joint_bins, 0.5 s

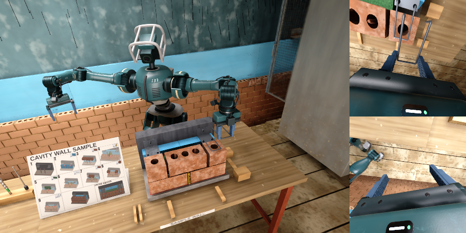R joints 120 53 -108 78 -74 99 -35, 510 -360 1044, 1 1 -100, 86 -52 1, 110. L joints 128 74 -114 72 95 -105 34, 422 566 1033, 0 1 -100, -62 78 1, 53. Torso joints 327. Base. Camera 1135 652 1555, -78 -36 -51, -38 92 -7

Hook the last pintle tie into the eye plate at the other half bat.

128 128 128 128 128 128 128 254 116 100 130 168 152 146 195 101 128 128 128 128
